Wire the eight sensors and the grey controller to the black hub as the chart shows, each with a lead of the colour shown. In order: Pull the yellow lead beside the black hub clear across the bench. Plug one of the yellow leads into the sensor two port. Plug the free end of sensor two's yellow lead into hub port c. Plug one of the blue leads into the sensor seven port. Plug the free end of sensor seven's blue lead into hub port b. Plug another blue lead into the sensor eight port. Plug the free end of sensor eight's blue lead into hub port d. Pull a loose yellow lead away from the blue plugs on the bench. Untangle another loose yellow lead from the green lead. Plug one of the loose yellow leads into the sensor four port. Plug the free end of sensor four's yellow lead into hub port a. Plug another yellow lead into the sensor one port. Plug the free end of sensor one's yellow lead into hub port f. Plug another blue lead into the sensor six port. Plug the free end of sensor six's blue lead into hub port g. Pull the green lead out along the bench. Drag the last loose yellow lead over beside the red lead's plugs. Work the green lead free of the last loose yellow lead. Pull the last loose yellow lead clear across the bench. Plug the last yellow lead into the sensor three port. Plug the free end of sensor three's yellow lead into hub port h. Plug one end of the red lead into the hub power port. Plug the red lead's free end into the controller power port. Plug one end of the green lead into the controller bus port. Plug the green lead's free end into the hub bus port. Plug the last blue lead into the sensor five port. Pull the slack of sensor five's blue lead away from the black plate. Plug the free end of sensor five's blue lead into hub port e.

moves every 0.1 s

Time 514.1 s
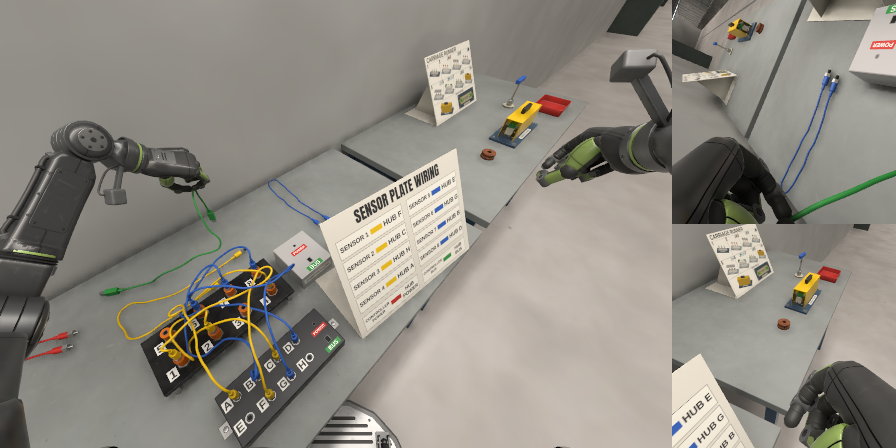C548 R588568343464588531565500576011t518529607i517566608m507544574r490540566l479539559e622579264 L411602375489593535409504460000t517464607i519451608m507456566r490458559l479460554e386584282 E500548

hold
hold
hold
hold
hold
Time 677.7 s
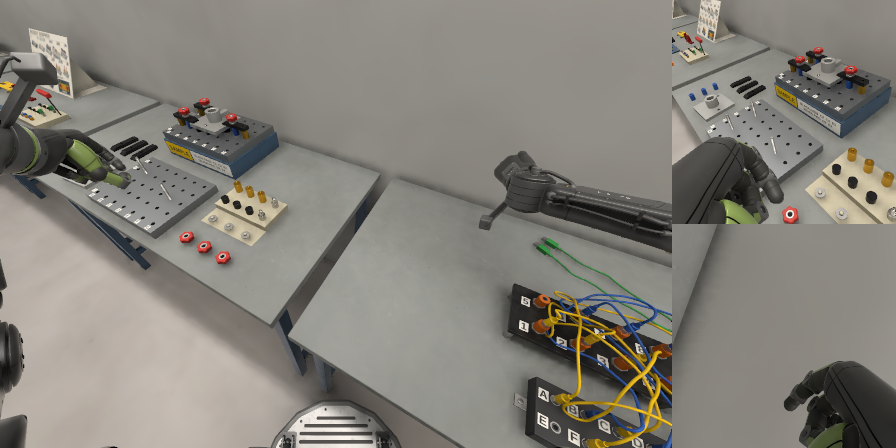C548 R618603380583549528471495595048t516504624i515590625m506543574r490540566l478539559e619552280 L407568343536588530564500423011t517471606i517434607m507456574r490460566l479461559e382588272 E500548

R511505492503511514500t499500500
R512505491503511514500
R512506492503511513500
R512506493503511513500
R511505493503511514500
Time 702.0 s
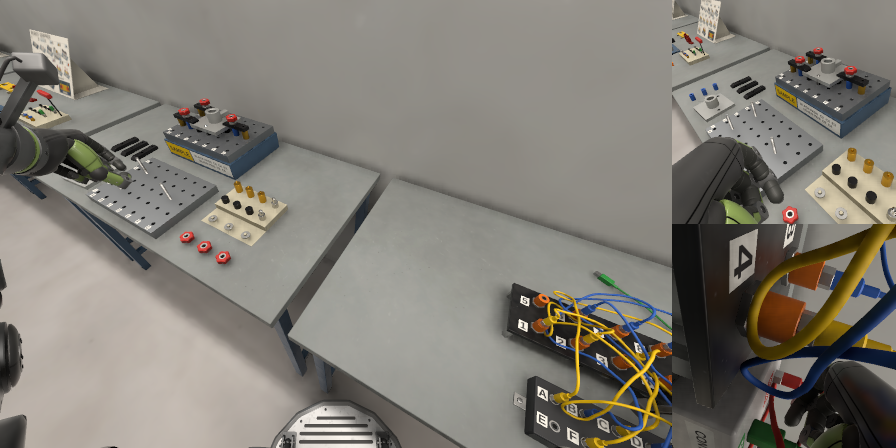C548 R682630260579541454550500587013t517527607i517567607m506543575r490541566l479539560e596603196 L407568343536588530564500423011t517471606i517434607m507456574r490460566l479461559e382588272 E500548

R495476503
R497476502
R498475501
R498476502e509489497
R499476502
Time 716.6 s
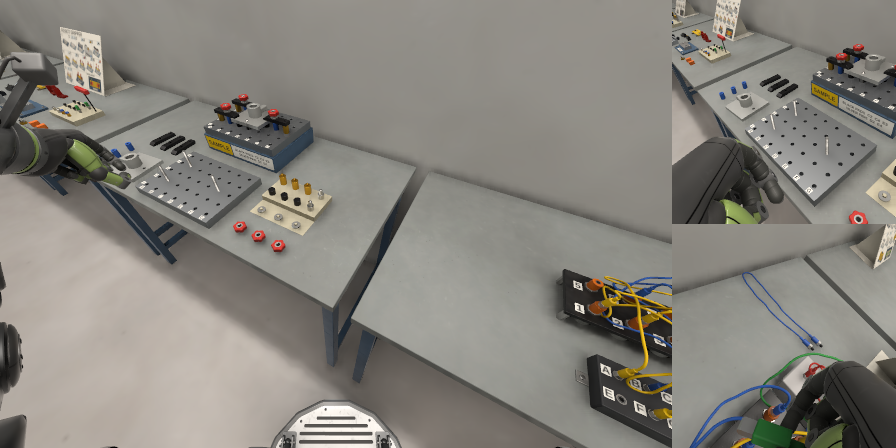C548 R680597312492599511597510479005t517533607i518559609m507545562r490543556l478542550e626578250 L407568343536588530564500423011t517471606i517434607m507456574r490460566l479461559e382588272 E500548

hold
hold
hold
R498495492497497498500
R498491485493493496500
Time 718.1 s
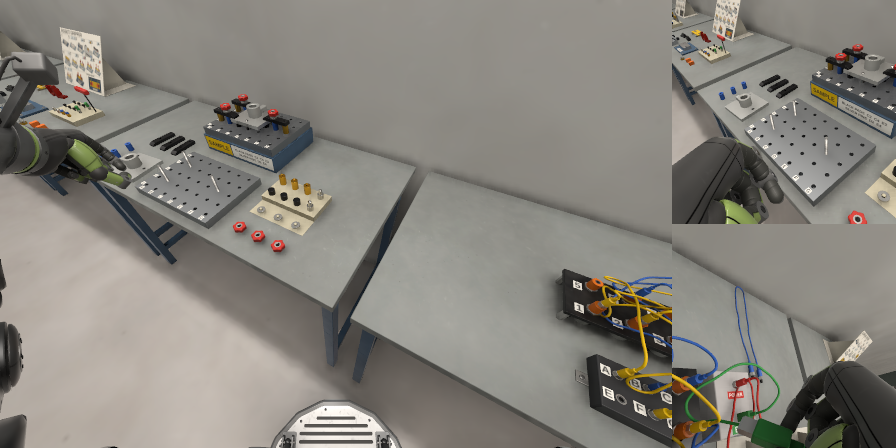C548 R679592283525590465594485530005t518533607i518559609m507545562r490543556l478542550e624585229 L407568343536588530564500423011t517471606i517434607m507456574r490460566l479461559e382588272 E500548

R497505476487488494500
R497506476488488493500
R497506475488488493500
R497506475488488493500e487507469
R497507475488488493500e485505467
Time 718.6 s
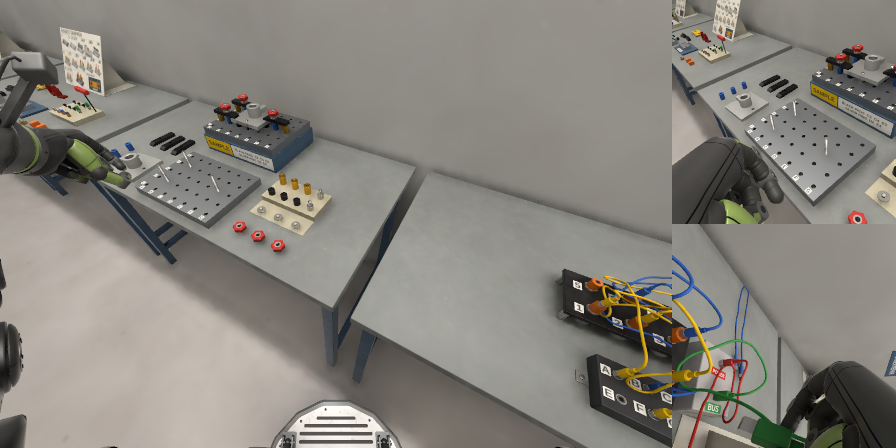C548 R679595270545576454582484554005t518533607i518559609m507545562r490543556l478542550e617591214 L407568343536588530564500423011t517471606i517434607m507456574r490460566l479461559e382588272 E500548

R498508475487488493500
R498511475488488493500
R497514476488488494500
R497517475488488494500
R498520475488488493500e468510469
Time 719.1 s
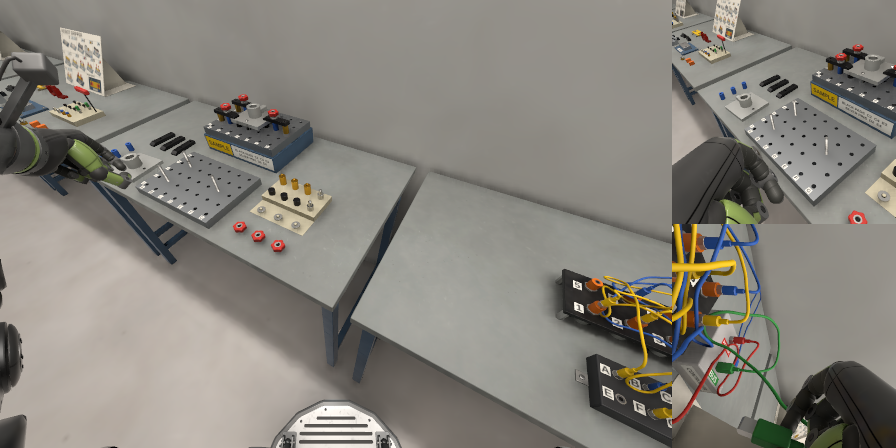C548 R679602256565557450566490575005t518533607i518559609m507545562r490543556l478542550e606593196 L407568343536588530564500423011t517471606i517434607m507456574r490460566l479461559e382588272 E500548

R498524475488487493500e463514472
R497528476488488493500i502490494e460515476
R498537479490490494500e463513482
R499544485493492496500i501491495
R499540492496496498500
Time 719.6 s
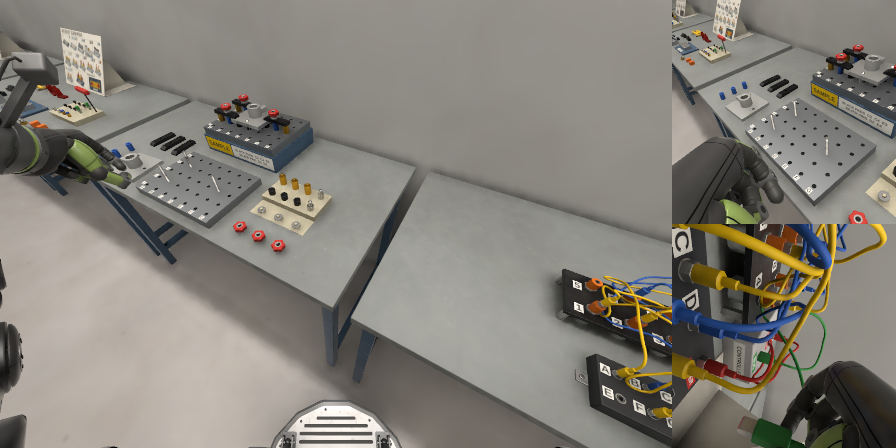C548 R678621245579541454550500587005t518532607i518559609m507545562r490543556l478542550e587600185 L407568344536588530564500423011t517471606i517434607m507456574r490460566l479461559e382588273 E500548

R499529499
R500515501
R500504501
hold
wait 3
R501500501
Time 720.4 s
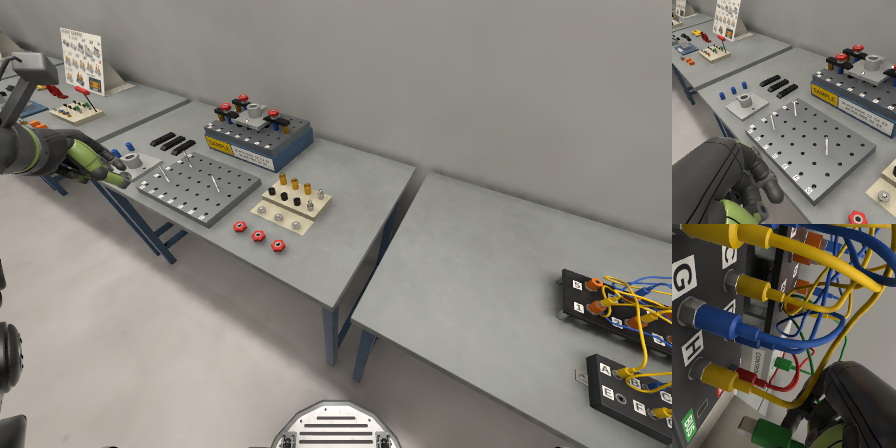C548 R678626245579541454550500587005t518532607i518559609m507545562r490543556l478542550e583604186 L407568344536588530564500423011t517471606i517434607m507456574r490460566l479461559e382588273 E500548

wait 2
R500499500
hold
R500501500
R502510499
R504519499
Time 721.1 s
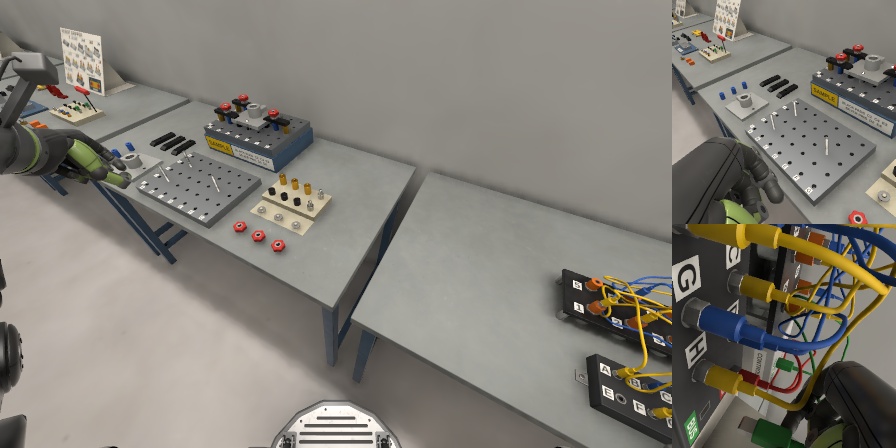C548 R679628245579541454550500587005t518532607i518559609m507545562r490543556l478542550e583605187 L407568344536588530564500423011t517471606i517434607m507456574r490460566l479461559e382588273 E500548

R503518499
R501512500
hold
R500501500
hold
hold
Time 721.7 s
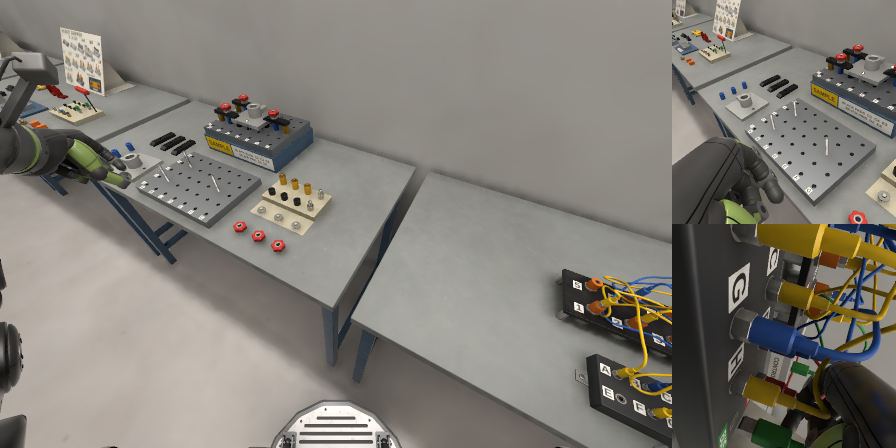C548 R680634245579541454550500587005t518532607i518559609m507545562r490543556l478542550e581607189 L407568344536588530564500423011t517471606i517434607m507456574r490460566l479461559e382588273 E500548

R500501500
R500503499
R500504500
R500504500
R500504500
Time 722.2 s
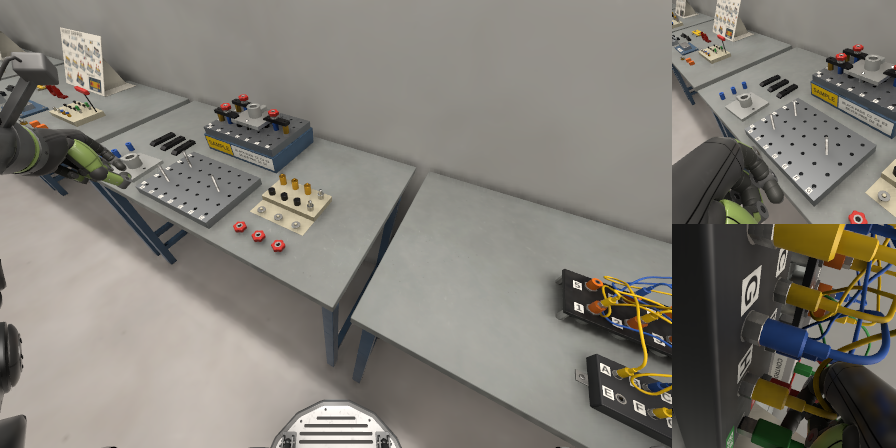C548 R680636245579541454550500587005t518532607i518559609m507545562r490543556l478542550e581608189 L407568344536588530564500423011t517471606i517434607m507456574r490460566l479461559e382588273 E500548

R500504500
R500503500
R500503500500500500500t501510495i502490495
Rt501511494i502488494
Rt502513494i503487493
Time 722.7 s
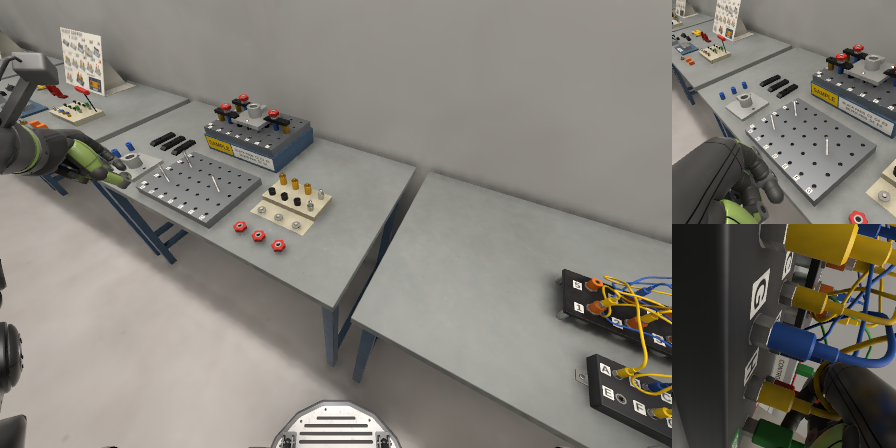C548 R680637245579541455550500587005t517533607i518559609m507545562r490543556l478542550e581608190 L407568344536588530564500423011t517471606i517434607m507456574r490460566l479461559e382588273 E500548

Rt502516491i503484490l501500501
R499502499t503523486i504478484m500500501
R497502498t503523485i502477483
R497502498
R499504498
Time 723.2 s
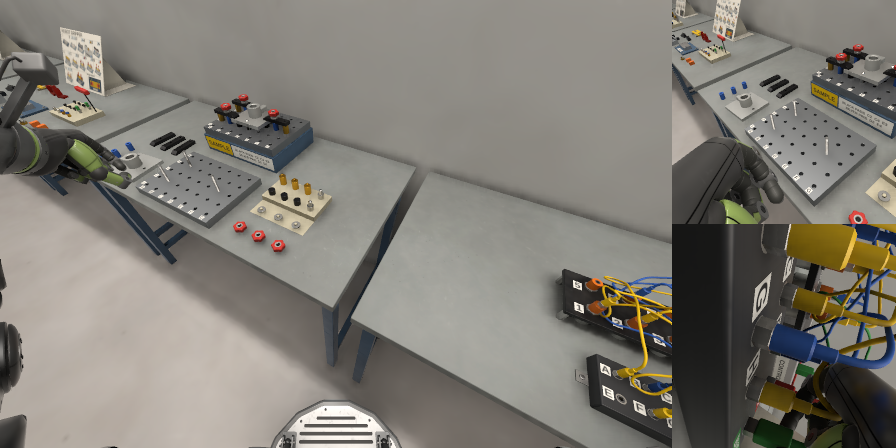C548 R679637245579541455550500587004t517533607i519559609m507545563r490543556l478542551e580609189 L407568343536588530564500423011t517471606i517434607m507456574r490460566l479461559e382588273 E500548

R500508499t504524484m500500499
R500512500
R500513500
R500515499
R500515498
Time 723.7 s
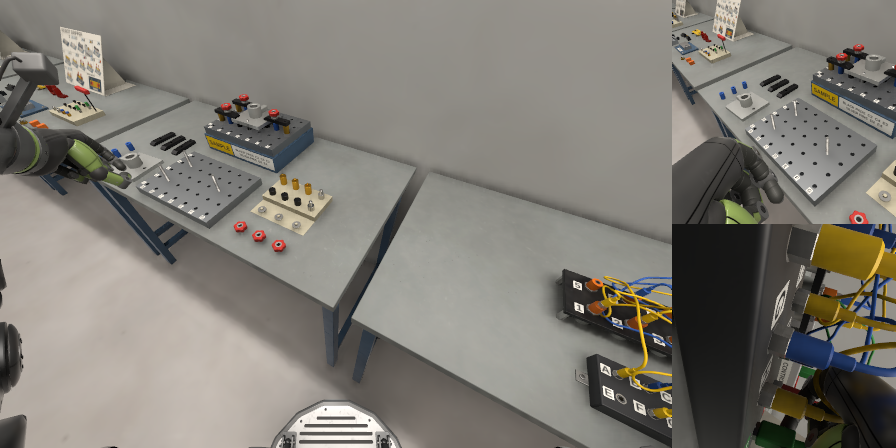C548 R680640245580540455549499587004t515534607i518560609m507545562r490543556l478542551e579610191 L407568344536588530564500423011t517471606i517434607m507456574r490460566l479461559e383588273 E500548

R500512498
R500512498
hold
hold
R500510498
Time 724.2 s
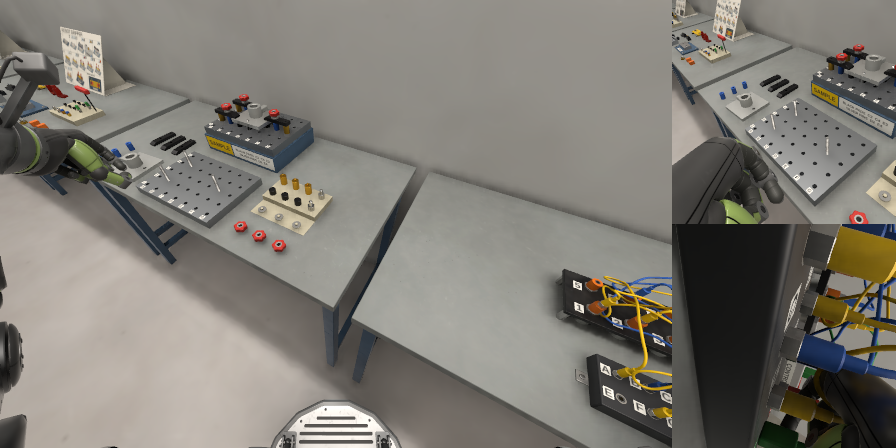C548 R680640245580540455549499587004t514534607i518560609m507545562r490543556l478542551e579611192 L408568344536588530564500423011t517471606i517434607m507456574r490460566l479461559e383588273 E500548

Rt506523485
R500506497t505518490i504482488m500499503r500499501l500499501
R499503497t504506497i501495495m500498507r500499504l501498505
R499503496t504496501i500504498m500500508r500498505
R499502496t504494501i500505498m500501507l500499506
Rt502493502i499505499m500500506r500498504
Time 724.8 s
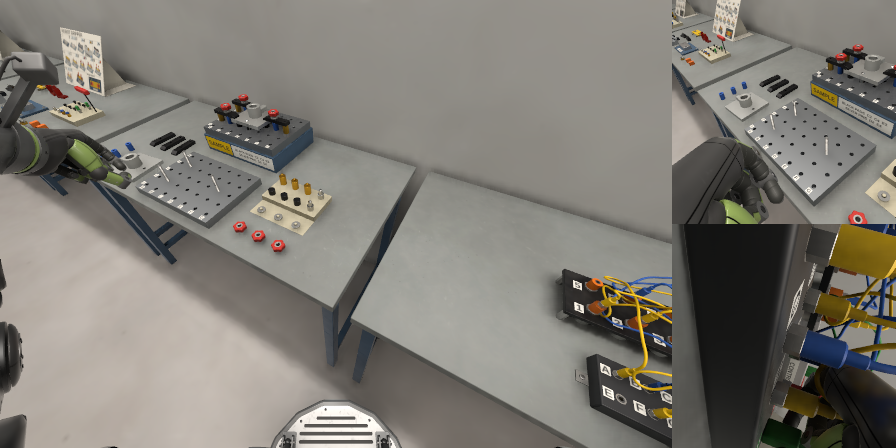C548 R679641244579541455550500587008t518531607i518564608m507544571r490541561l479539556e578610190 L407568343536588530564500423011t517471606i517434607m507456574r490460566l479461559e382588273 E500548

Rt500497500r500498504l500499502
Rr500499503l500500501
Rt500501499r500500502l501500501
Rt500501499
Ri500499500
R498497501m499500500
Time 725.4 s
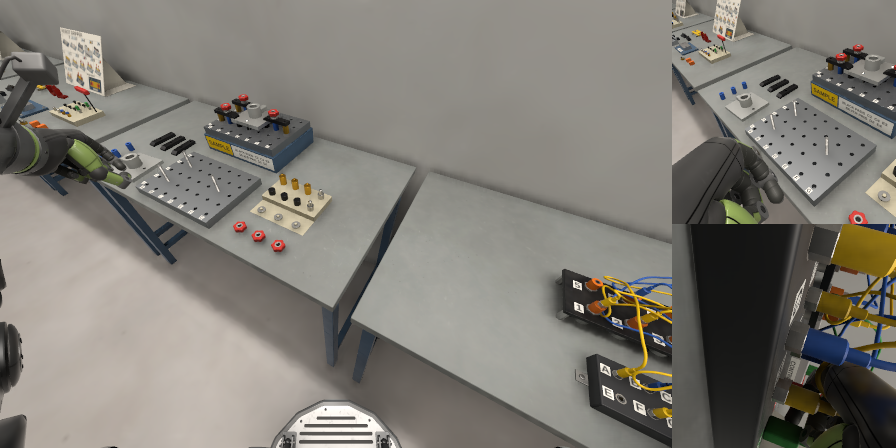C548 R678641244579541455550500587011t518529606i517566607m507543575r490540566l479539559e578610190 L407568344536588530564500423011t517471606i517434607m507456574r490460566l479461559e382588273 E500548

R495492503
R493486504i500499500
R491481504
R491477503i500498500
R492476502i500499500e506489491
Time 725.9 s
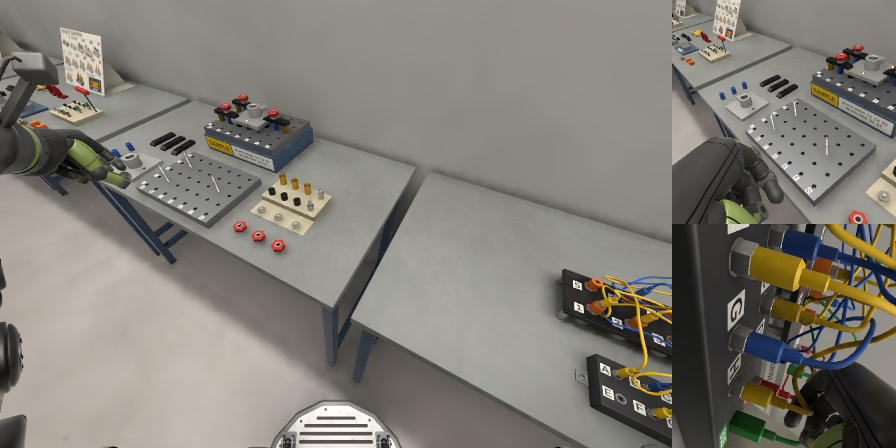C548 R674632245579541455550500587011t518529606i517565608m506543574r490540566l479539559e578608188 L407568344536588530564500423011t517471606i517434607m507456574r490460566l479461559e382588273 E500548

R494476501
R495476500
R495476500
R494476499
R495476499
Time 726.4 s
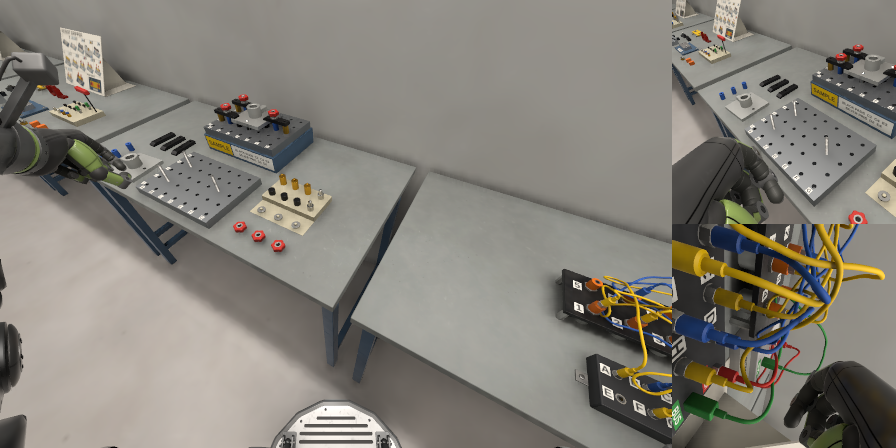C548 R671618245579541455550500587011t518529606i517565608m506543574r490540566l479539559e581602183 L407568344536588530564500423011t517471606i517434607m507456574r490460566l479461559e382588273 E500548

R495476498
R496478499e501498498
R497483499e498503502
R498490500e498504502
Re499502501
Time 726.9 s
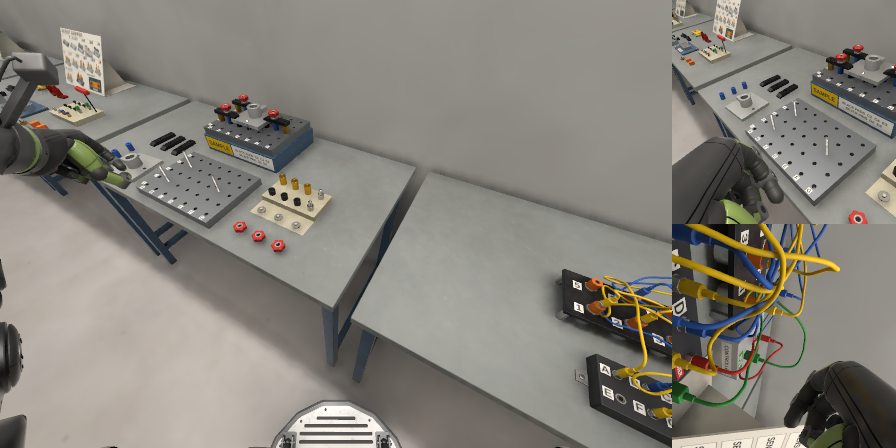C548 R669610245579541455550500587011t518529606i517565608m506543574r490540566l479539559e581601182 L407568344536588530564500423011t517471606i517434607m507456574r490460566l479461559e382588273 E500548

R500499500
hold
hold
R493499508504499503500t500498500i500502500
R485498516508498507500
R478497523511498510500
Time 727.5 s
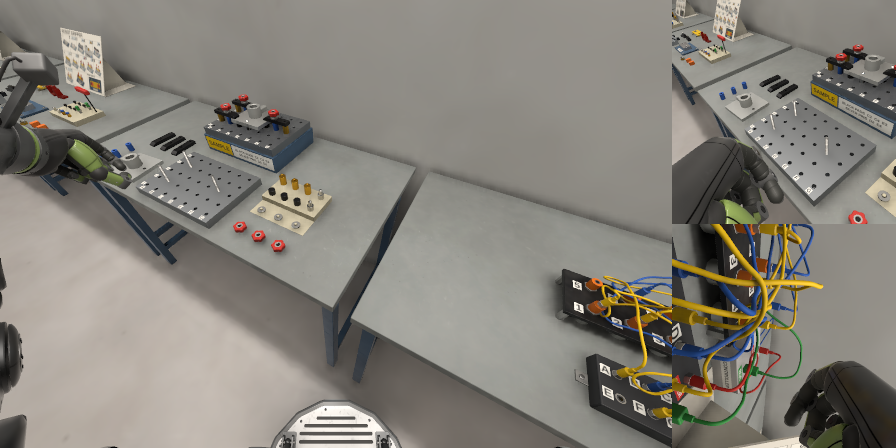C548 R665610249577550459549496587013t518527606i518567608m506543575r490540566l479539559e581602183 L407568344536588530564500423011t517471606i517434607m507456574r490460566l479461559e382588273 E500548

R475497526512498511500
R474496528513497511500
R474496528514497512500
R474497527514498512500
R474497527514498512500
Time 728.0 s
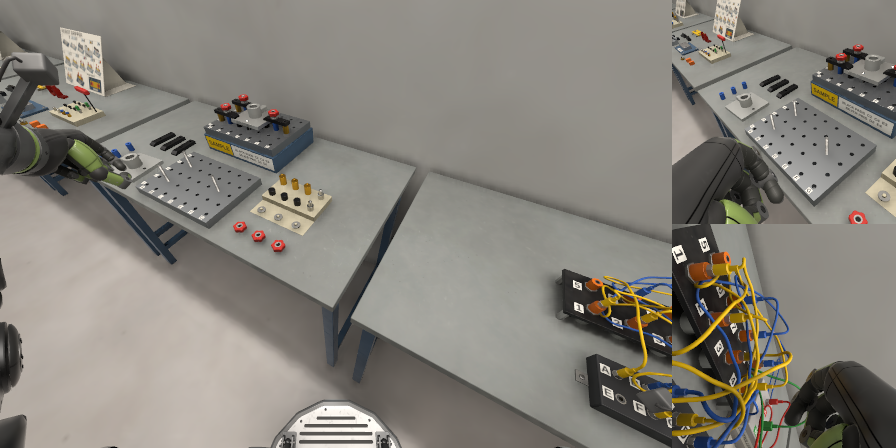C548 R650609265565573479547483587013t518527606i518567608m506543575r490540566l479539559e583607190 L407568344536588530564500423011t517471606i517434607m507456574r490460566l479461559e382588273 E500548

R474497527514498512500
R475496527513497512500
R475495527513497513500
R475493527512497514500
R477491527511497514500
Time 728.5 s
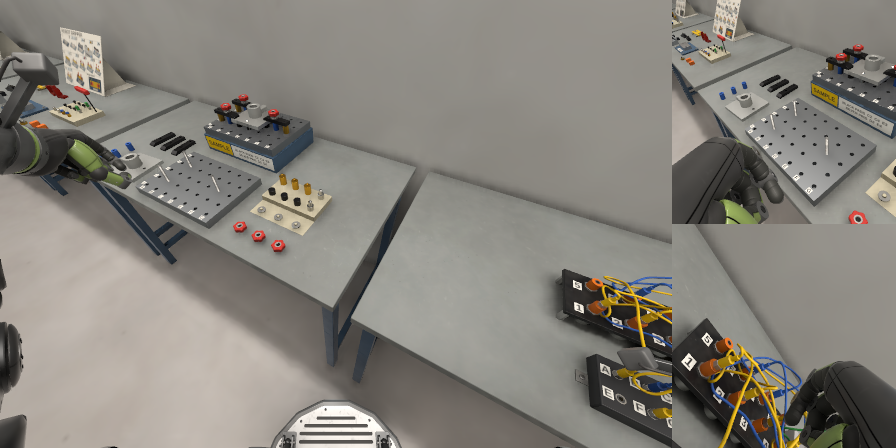C548 R635607281546589502548474584013t518527606i518567608m506543575r490540566l479539559e585613199 L407568343536588530564500423011t517471606i517434607m507456574r490460566l479461559e382588272 E500548

R478490527511497514500
R478488527511496515500
R477487527510496515500
R475486528509496515500
R473485529509496515500
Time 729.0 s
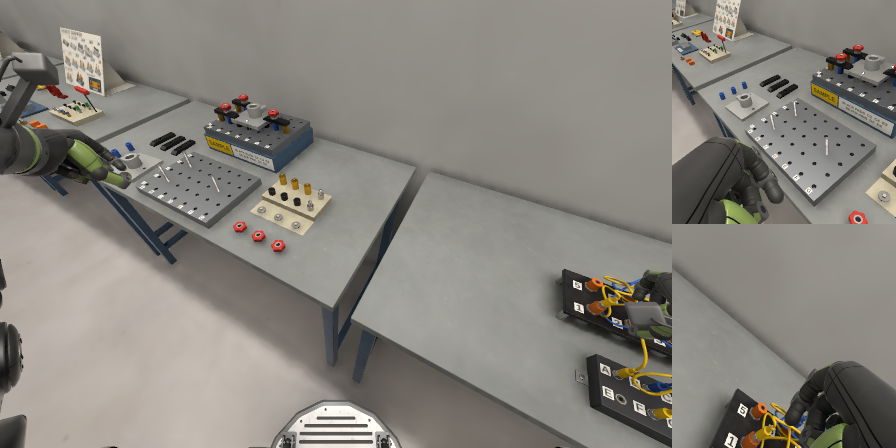C548 R621601298519596522550471582013t518527606i518567608m506543575r490540566l479539559e592616214 L407568343536588530564500423011t517471606i517434607m507456574r490460566l479461559e382588272 E500548

R472484531508497516500
R470483533507497516500
R469483535505497515500
R470482535503498514500
R471480535502499514500e519486543
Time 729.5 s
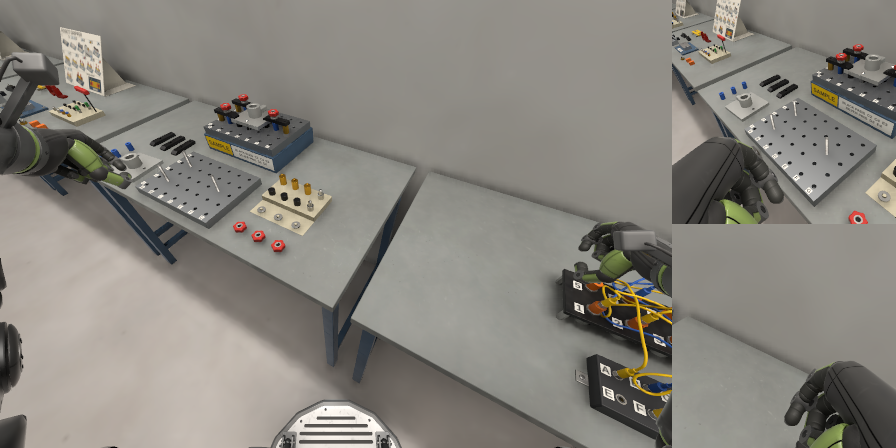C548 R603592317490594532554478581013t518527606i518567608m506543575r490540566l479539559e600615236 L407568343536588530564500423011t517471606i517434607m507456574r490460566l479461559e382588272 E500548

R472477535502500514500e528475536
R476473535500501513500e537461531
R480470534499502513500e539450531
R483466533498504512500e534444533
R486464531497505511500e527442532
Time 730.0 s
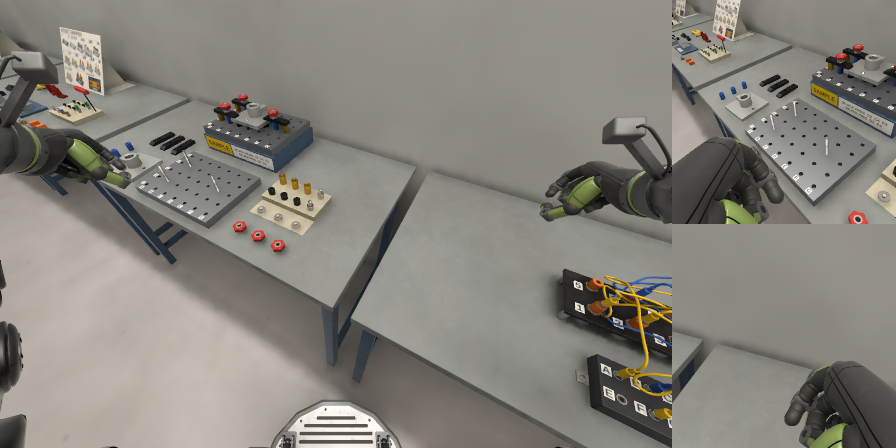C548 R591576337470590531561493579013t518527606i518567608m506543575r490540566l479539559e618592255 L407568343536588530564500423011t517471606i517434607m507456574r490460566l479461559e382588272 E500548

R491468525497504509500e516452526
R494477517498503506500e504472522
R496487509500502504500
hold
R500499499
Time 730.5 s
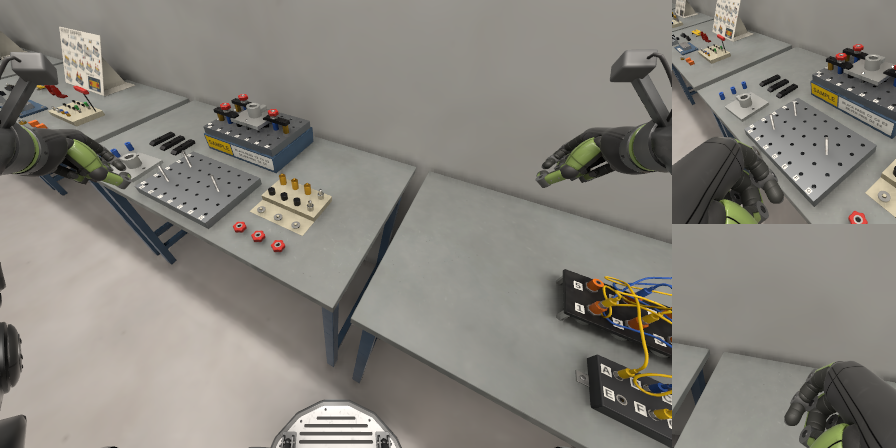C548 R588568343464588530565501576013t518527606i518567608m506543575r490540566l479539559e622579264 L407568343536588530564500423011t517471606i517434607m507456574r490460566l479461559e382588272 E500548

hold
hold
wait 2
R499499498
hold
R500499498
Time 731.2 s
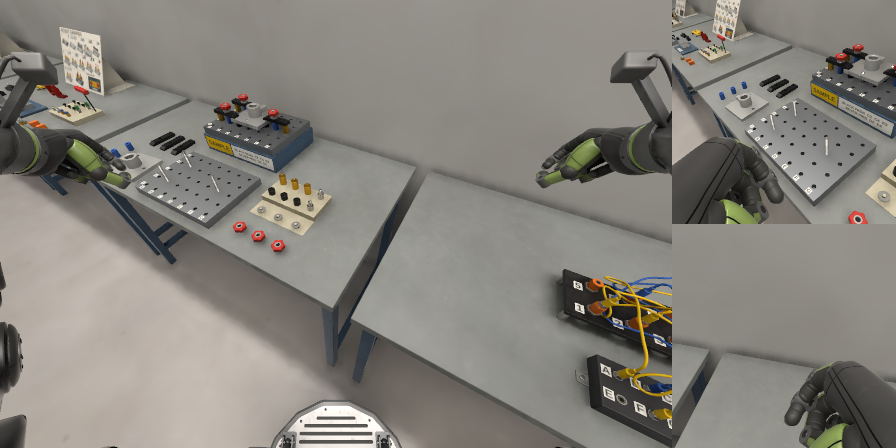C548 R588568343464588530565500576013t518527606i518567608m506543575r490540566l479539559e622579264 L407568343536588530564500423011t517471606i517434607m507456574r490460566l479461559e382588272 E500548

hold
hold
R500499499 Le494495495
Le483484485
Le477475478
Le477471476
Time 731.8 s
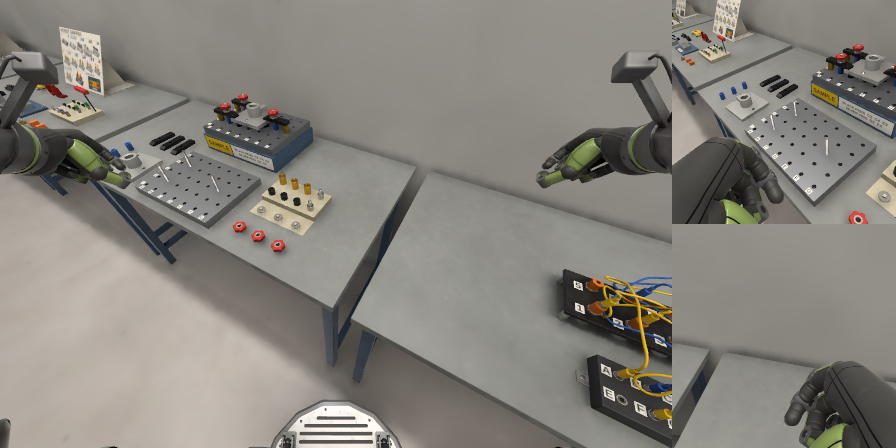C548 R588568343464588530565500576013t518527606i518567608m506543575r490540566l479539559e622579264 L407568343536588530564500423011t517471606i517434607m507456574r490460566l479461559e376582266 E500548

Le479469477
Le482468478
Le486468481
Le489469483
Le492473486
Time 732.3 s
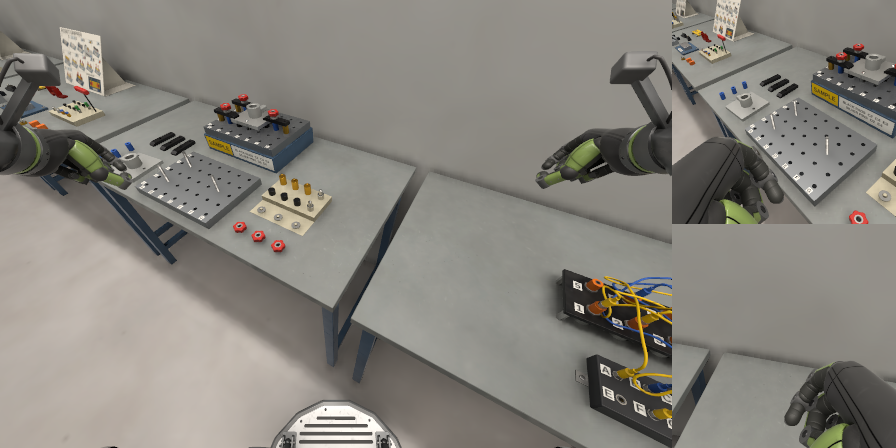C548 R588569343464588530565500576013t518527606i518567608m506543575r490540566l479539559e622579264 L407568343536588530564500423011t517471606i517434607m507456574r490460566l479461559e367565256 E500548

Le494475488
L499499498e496480490
Le497485492
Le497488494
Le498490497
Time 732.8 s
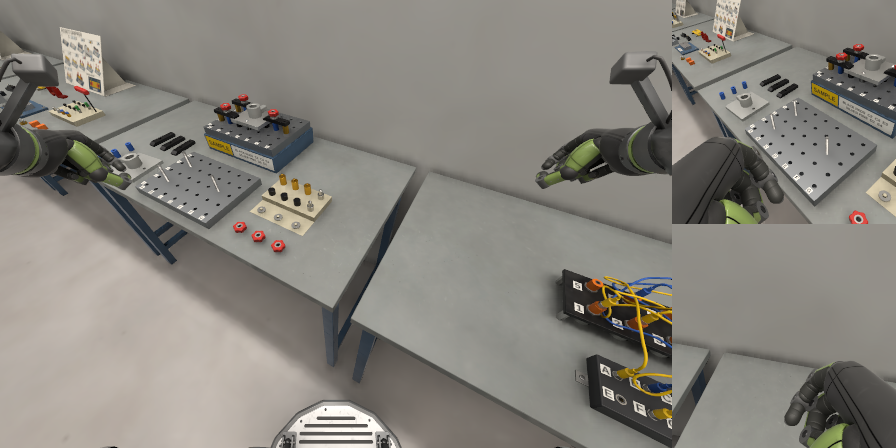C548 R588569343464588531565500576013t518527606i518567608m506543575r490540566l479539559e622579264 L407568343536588530564500423011t517471606i517434607m507456574r490460566l479461559e365555251 E500548

L500499499
Re500500500 Le499493497
hold
Re500500500 Le500493497
hold
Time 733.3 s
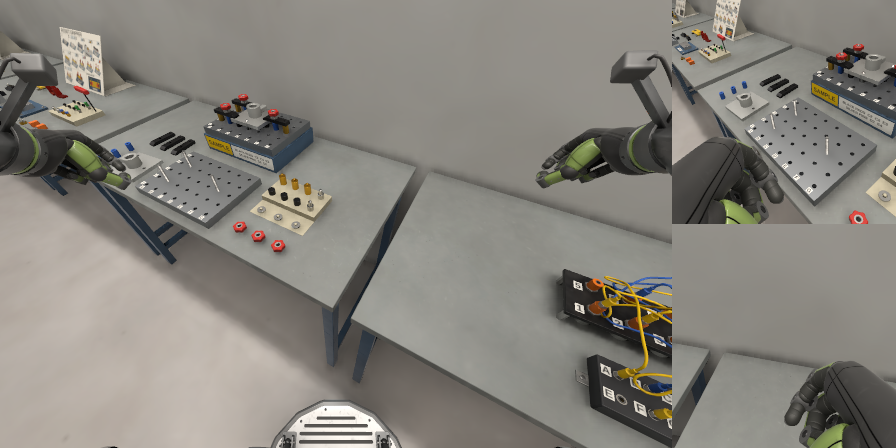C548 R588568343464588530565500576013t518527606i518567608m506543575r490540566l479539559e622579264 L407568343536588530564500423011t517471606i517434607m507456574r490460566l479461559e364551249 E500548

Re500501500 Le500494498
hold
hold
Re500501500 Le500495498
hold
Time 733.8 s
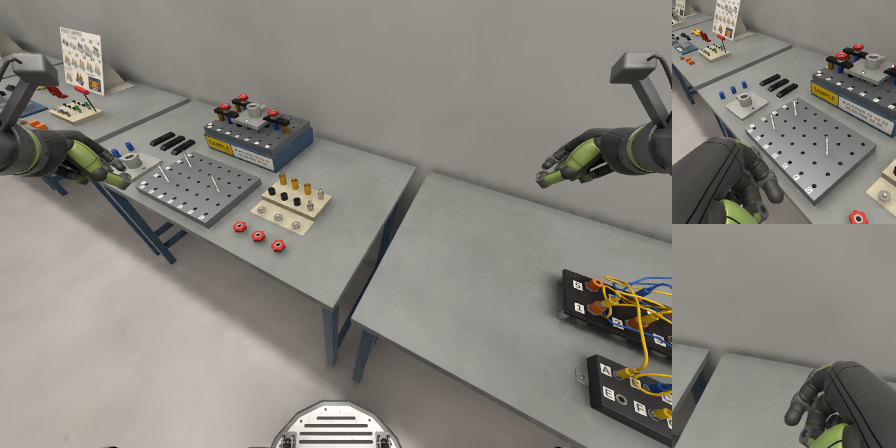C548 R588569343464588530565500576013t518527606i518567608m506543575r490540566l479539559e622579264 L407568343536588530564500423011t517471606i517434607m507456574r490460566l479461559e364549248 E500548

hold
Re500501500 Le500496498
hold
hold
hold
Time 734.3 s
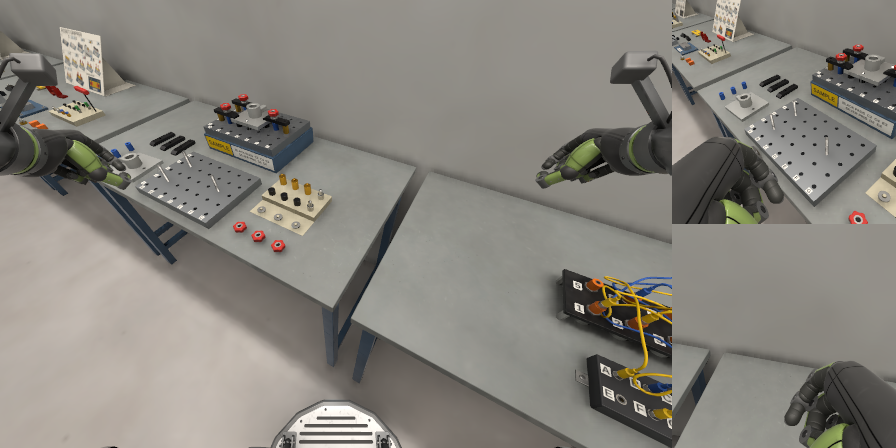C548 R588569343464588530565500576013t518527606i518567608m506543575r490540566l479539559e621579264 L407568343536588530564500423011t517471606i517434607m507456574r490460566l479461559e364547248 E500548

hold
hold
B501498497
B504493491
B507487483
B510480475
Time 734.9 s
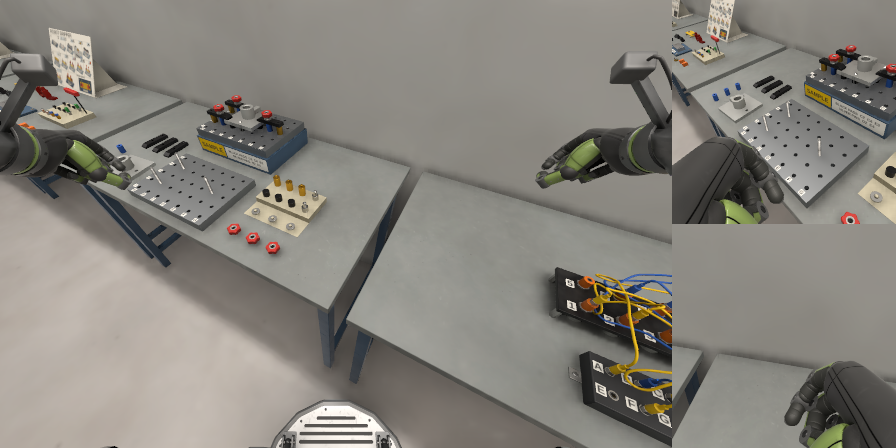C548 R589568343464588531565500576013t518527606i518567608m506543575r490540566l479539559e623579265 L408568344536588530564500423011t517471606i517434607m507456574r490460566l479461559e366547248 E500548

R505501501499500500500 B512474467
B515468460
B517463453
B519458447
B521454441
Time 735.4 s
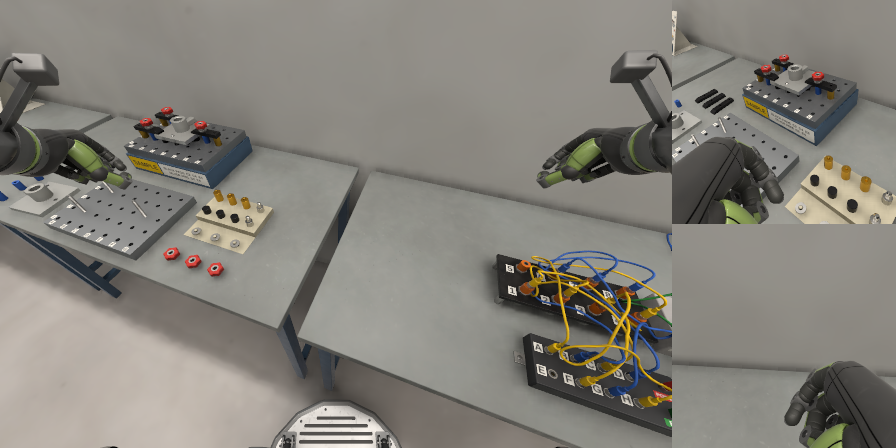C548 R589568343464589530565500576013t518527606i518567608m506543575r490540566l479539559e622579265 L408568343536588530564500423011t517471606i517434607m507456574r490460566l479461559e365547248 E500548

B523450436
B524445431
B526442427
B527439423
B527437421
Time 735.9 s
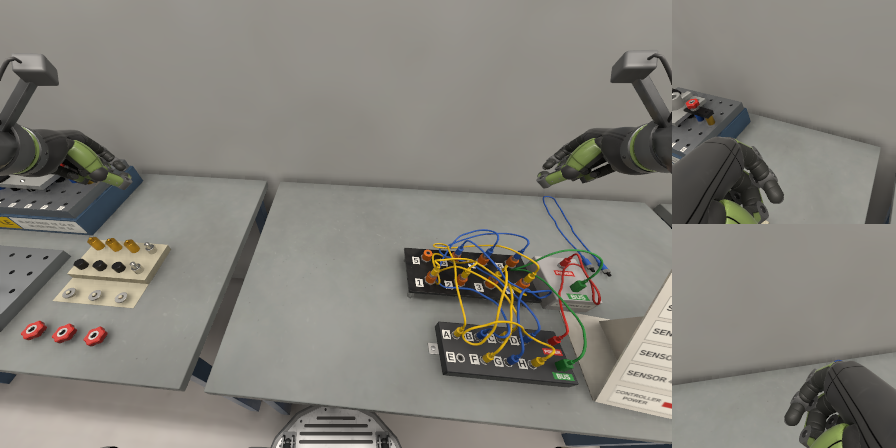C548 R589568343464589530565500576013t518527606i518567608m506543575r490540566l479539559e622579264 L408568343536588530564500423011t517471606i517434607m507456574r490460566l479461559e365547247 E500548

B527436419
B528435418
B528434418
B528434418
B528436419
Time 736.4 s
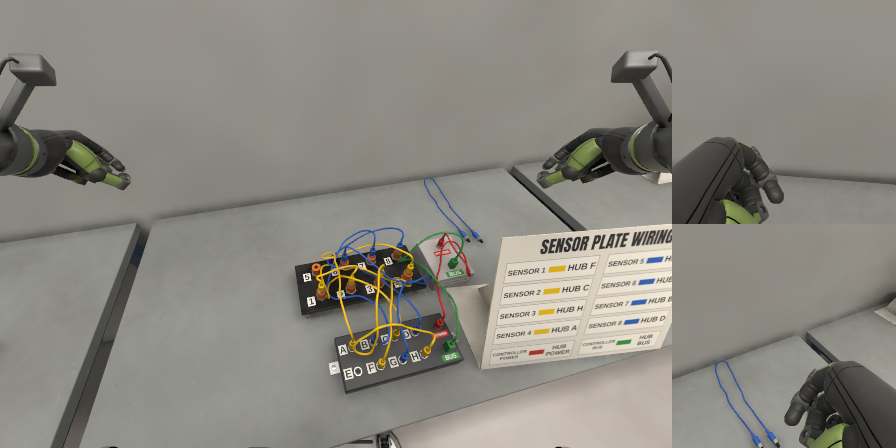C548 R588568343464589530565500576013t518527606i518567608m506543575r490540566l479539559e622579264 L407568343536588530564500423011t517471606i517434607m507456574r490460566l479461559e365547247 E500548

B527438421
B526440424
B525442427
B524445431
B523449436
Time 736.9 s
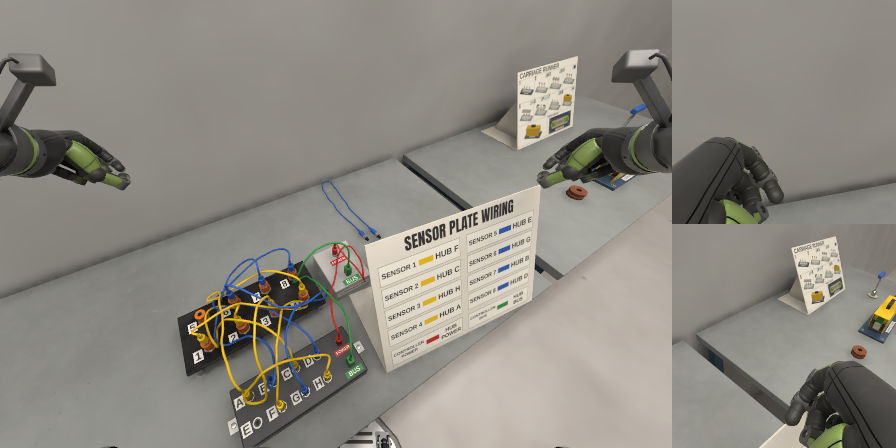C548 R588568343464588530565501576013t518527606i518567608m506543575r490540566l479539559e621579264 L407568343536588530564500423011t517471606i517434607m507456574r490460566l479461559e364547247 E500548

B521454442
B519459447
B517464454
B515469461
B512475467
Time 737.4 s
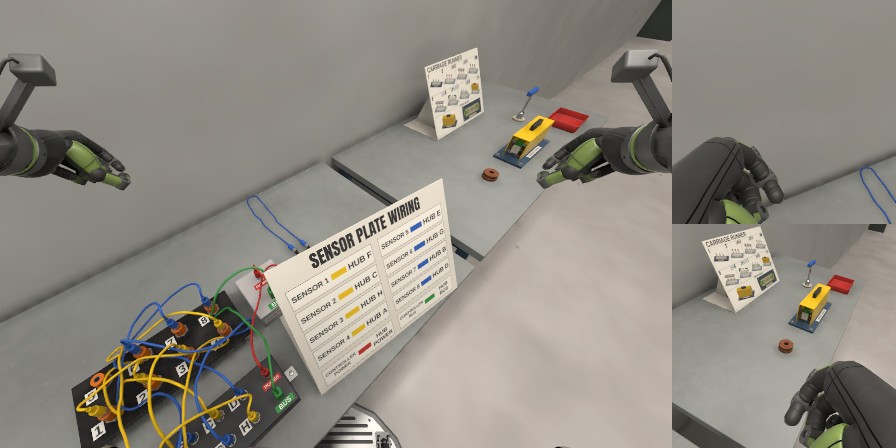C548 R588569343464588530565501576013t518527606i518567608m506543575r490540566l479539559e621579264 L407568343535589530564500423011t517471606i517434607m507456574r490460566l479461559e364547247 E500548

B510481474
B507486483
B504492491
hold
hold
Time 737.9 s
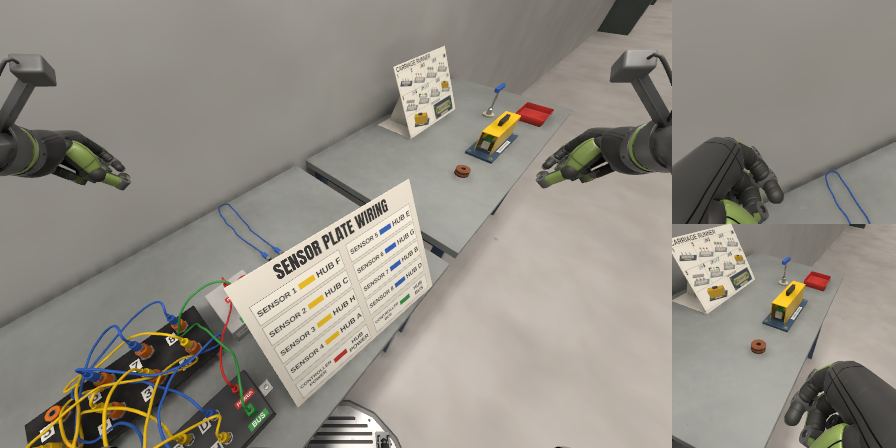C548 R588569343464588530565501576013t518527606i518567608m506543575r490540566l479539559e621579264 L407568343535589530564500423011t517471606i517434607m507456574r490460566l479461559e363547247 E500548

hold
hold
hold
hold
hold
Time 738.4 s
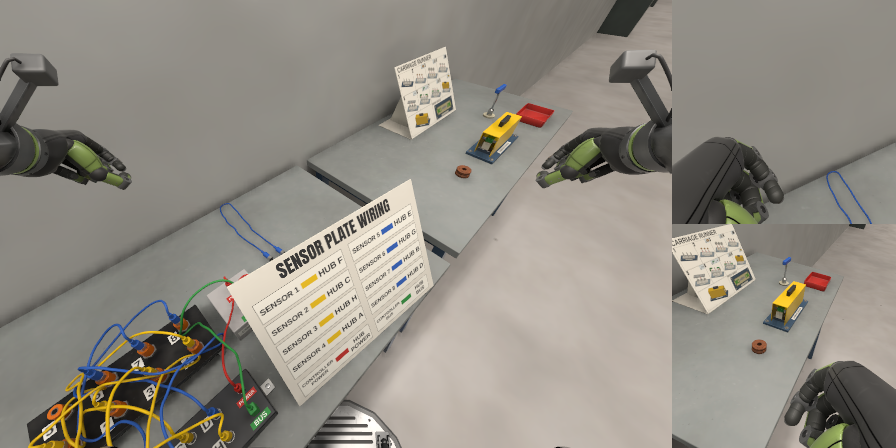C548 R588569343464588530565501576013t518527606i518567608m506543575r490540566l479539559e621579265 L407568343536588530564500423011t517471606i517434607m507456574r490460566l479461559e364547248 E500548

hold
R499499498
hold
L505500500499500502500t499510500i499489500
R501499499 L516501503495500505500t497517508i497480512
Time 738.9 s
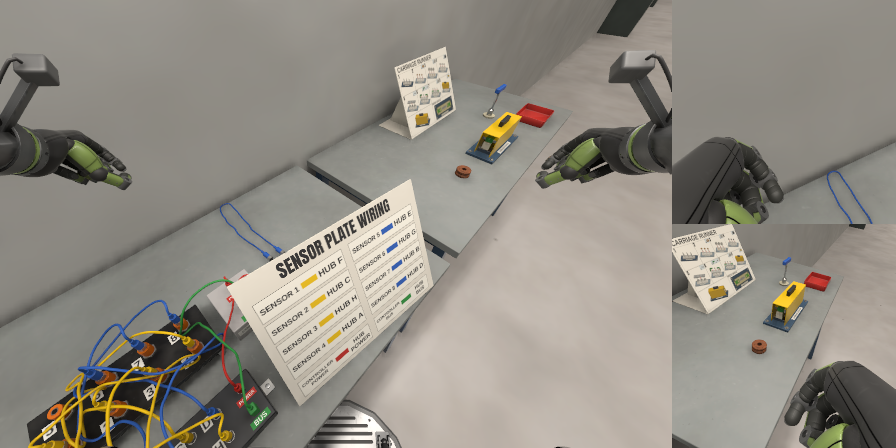C548 R588569343464588530565500576013t518527606i518567608m506543575r490540566l479539559e622579265 L408568344535589530564501423015t517474607i517432608m507456574r490460566l479461559e365547249 E500548

L529502506492500509500t498519515i498478517
L538504508489500512500t501515515
L542507509488503512500t500508509
L542512509489507511500
L536516506491511508500t499502501e520489535
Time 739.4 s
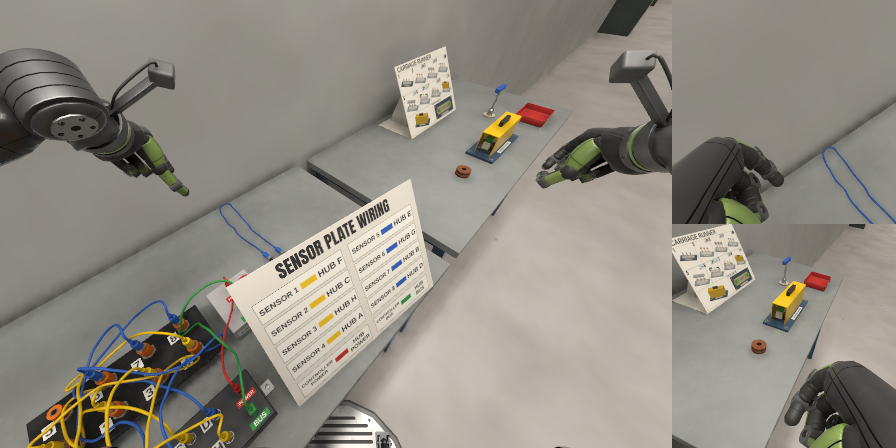C548 R588569343464588530565501576013t518527606i518567608m506543575r490540566l479539559e621579264 L427573347517598511560498420047t515495624i515410624m507456574r490460566l479461559e374538274 E500548

L525519502495515502500e509498515
L515519500499518497500
L509520499500518495500
L506519500500518495500
L505518500500518494500
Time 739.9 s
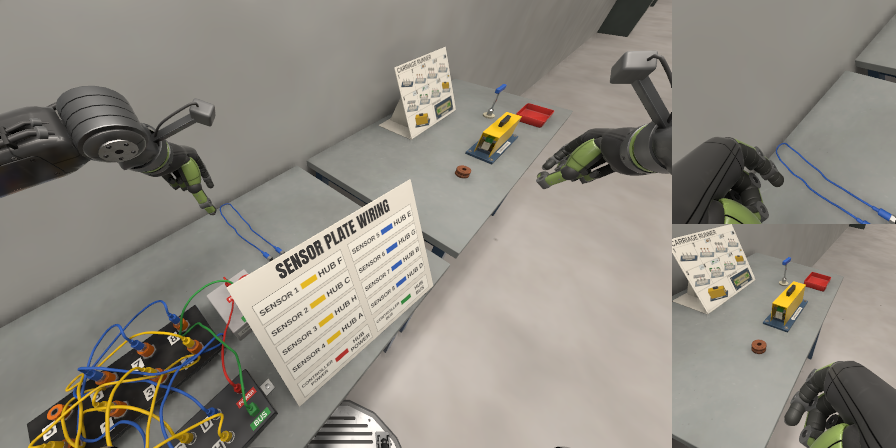C548 R588569343464588530565500576013t518527606i518567608m506543575r490540566l479539559e622579264 L436584348520598500532493406049t515497624i515410624m507456574r490460566l479461559e374541276 E500548

L506518500501518494500
L505519499501517494500
L503519498501517494500
L502519499500518494500
L501520500500518494500
